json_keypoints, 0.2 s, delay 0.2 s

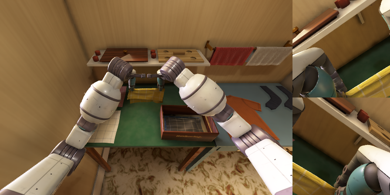R 746 -95 206, 7 -1 -100, 100 0 7, 0, tips 21 46 154, 31 61 155, 6 60 154. L 749 89 206, 8 0 -100, -100 0 -8, 0, tips 20 -42 154, 26 -60 154, 6 -60 153. Base. Head 0 46. Camera 187 0 683, 70 0 -72, 0 -100 0
{"right": {"points": [737.5, -93.5, 326.0, 736.4, -94.5, 205.6, 756.4, -94.5, 207.1], "thumb": [21.4, 46.1, 154.3], "index": [30.6, 61.3, 154.5], "middle": [5.6, 59.7, 154.3]}, "left": {"points": [739.9, 88.9, 325.5, 739.3, 89.1, 205.1, 759.2, 89.1, 206.7], "thumb": [19.9, -41.5, 153.9], "index": [25.9, -60.2, 153.8], "middle": [6.4, -60.2, 153.5]}, "base": [0.0, 0.0, 0.000], "head": [-0.002, 0.798]}

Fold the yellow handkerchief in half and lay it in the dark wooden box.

{"right": {"points": [757.9, -73.5, 305.0, 754.7, -74.4, 184.6, 775.0, -74.4, 185.8], "thumb": [24.4, 76.3, 142.6], "index": [28.9, 43.0, 146.7], "middle": [6.4, 52.7, 150.5]}, "left": {"points": [759.9, 109.5, 304.9, 757.6, 109.9, 184.5, 777.6, 109.8, 185.8], "thumb": [24.1, -71.7, 143.2], "index": [29.0, -43.3, 146.8], "middle": [6.8, -54.0, 150.1]}}
